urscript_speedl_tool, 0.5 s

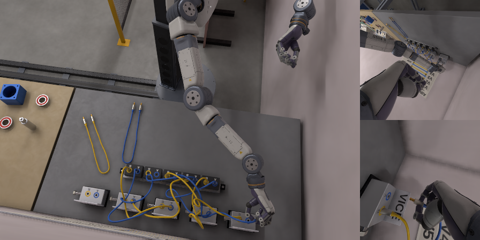R 256 1049 27, -46 44 -77, 83 -8 -55, 1, tips 20 34 106, 19 57 107, 7 45 62, -10 43 56, -22 42 51. L 417 853 584, 14 -3 -99, 85 -50 14, 0, tips 14 -47 122, 22 -51 126, 4 -49 125, -13 -51 122, -28 -53 109. Base. Camera 1184, -1 92 38, 100 1 0

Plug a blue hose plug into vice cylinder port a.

speedl(in_tool([0.030, -0.002, 0.022, 0.00, 0.00, 0.00]), a=5) # right
rq_move(255) # right
set_thumb([0.000, 0.000, 0.000]) # right
set_index([0.000, 0.000, 0.000]) # right
set_middle([0.000, 0.000, 0.000]) # right
set_ring([0.000, 0.000, 0.000]) # right
set_little([0.000, 0.000, 0.000]) # right
speedl(in_tool([0.000, 0.000, 0.000, 0.00, 0.00, 0.00]), a=5) # left
rq_move(254) # left
set_thumb([0.000, 0.000, 0.000]) # left
set_index([0.000, 0.000, 0.000]) # left
set_middle([0.000, 0.000, 0.000]) # left
set_ring([0.000, 0.000, 0.000]) # left
set_little([0.000, 0.000, 0.000]) # left
set_base([0.000, 0.000, 0.000])
